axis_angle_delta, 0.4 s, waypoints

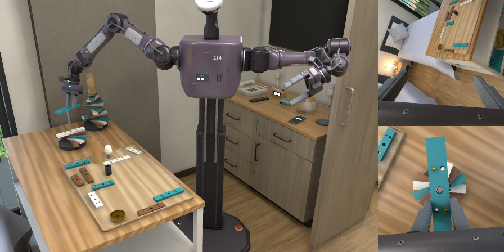R -7 -765 228, 27 -13 -95, -33 -94 4, 29. L 387 332 473, 20 -84 -50, -55 33 -77, 110. Base. Camera 1786 100 951, -91 -11 -41, -12 99 0

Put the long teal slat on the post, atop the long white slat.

right position: 0.0 0.0 -7.2; rotation: 0.84 0.54 -0.01 3.6; gripper: 0.0
left position: 0.0 0.0 0.0
base: 0.0 0.0 0.0
